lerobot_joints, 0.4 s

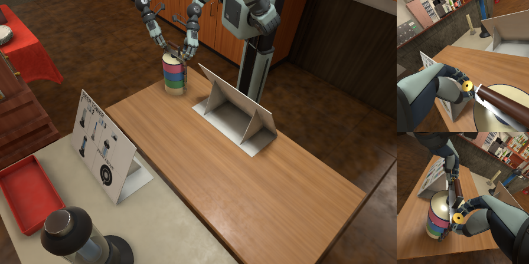R joints 120 15 46 72 5 -57 -57, 527 -2 255, -35 11 -93, 28 96 1, 26, tips 13 20 104, 20 59 105, 5 58 106, -8 34 55. L joints 147 -6 45 114 71 -21 95, 474 138 255, 39 -4 -92, -13 -99 -2, 23, tips 12 -21 105, 20 -57 106, 5 -57 106, -8 -34 55. Torso joints 698. Base. Camera 929 1106 979, -31 -55 -77, -89 46 2
{"right_j1.pos": 120.3, "right_j2.pos": 15.2, "right_j3.pos": 45.8, "right_j4.pos": 72.2, "right_j5.pos": 5.2, "right_j6.pos": -56.6, "right_j7.pos": -56.5, "right_grip.pos": 33, "right_thumb_x.pos": 12.8, "right_thumb_y.pos": 19.6, "right_thumb_z.pos": 104.4, "right_index_x.pos": 19.9, "right_index_y.pos": 59.0, "right_index_z.pos": 105.1, "right_middle_x.pos": 5.5, "right_middle_y.pos": 57.9, "right_middle_z.pos": 105.6, "right_ring_x.pos": -8.4, "right_ring_y.pos": 33.9, "right_ring_z.pos": 55.1, "left_j1.pos": 146.6, "left_j2.pos": -6.0, "left_j3.pos": 45.4, "left_j4.pos": 114.2, "left_j5.pos": 70.8, "left_j6.pos": -20.8, "left_j7.pos": 95.2, "left_grip.pos": 29, "left_thumb_x.pos": 12.5, "left_thumb_y.pos": -20.9, "left_thumb_z.pos": 104.7, "left_index_x.pos": 20.3, "left_index_y.pos": -56.5, "left_index_z.pos": 106.2, "left_middle_x.pos": 5.3, "left_middle_y.pos": -57.4, "left_middle_z.pos": 105.7, "left_ring_x.pos": -8.5, "left_ring_y.pos": -33.7, "left_ring_z.pos": 55.2, "t1.pos": 698.3, "forward.pos": 0.0, "left.pos": 0.0, "turn_left.pos": 0.0}

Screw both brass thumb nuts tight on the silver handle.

{"right_j1.pos": 120.4, "right_j2.pos": 15.3, "right_j3.pos": 45.8, "right_j4.pos": 72.4, "right_j5.pos": 5.2, "right_j6.pos": -56.5, "right_j7.pos": -56.5, "right_grip.pos": 25, "right_thumb_x.pos": 12.8, "right_thumb_y.pos": 19.5, "right_thumb_z.pos": 104.5, "right_index_x.pos": 19.9, "right_index_y.pos": 52.7, "right_index_z.pos": 105.1, "right_middle_x.pos": 5.5, "right_middle_y.pos": 51.4, "right_middle_z.pos": 105.2, "right_ring_x.pos": -8.4, "right_ring_y.pos": 33.9, "right_ring_z.pos": 54.9, "left_j1.pos": 146.5, "left_j2.pos": -5.4, "left_j3.pos": 45.2, "left_j4.pos": 114.5, "left_j5.pos": 70.4, "left_j6.pos": -20.3, "left_j7.pos": 94.8, "left_grip.pos": 6, "left_thumb_x.pos": 12.5, "left_thumb_y.pos": -24.5, "left_thumb_z.pos": 104.3, "left_index_x.pos": 20.1, "left_index_y.pos": -50.7, "left_index_z.pos": 105.2, "left_middle_x.pos": 5.3, "left_middle_y.pos": -49.9, "left_middle_z.pos": 105.7, "left_ring_x.pos": -8.5, "left_ring_y.pos": -33.8, "left_ring_z.pos": 55.1, "t1.pos": 698.3, "forward.pos": -0.1, "left.pos": 0.0, "turn_left.pos": 0.0}
